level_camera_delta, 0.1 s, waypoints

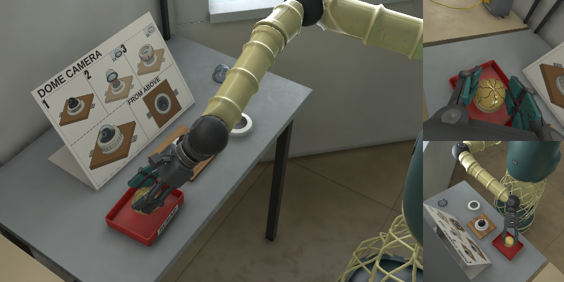R -178 935 711, -70 69 -17, -24 -1 97, 57. Camera 1017, -1 73 69, 100 1 0

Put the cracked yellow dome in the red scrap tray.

R495533502500500500495
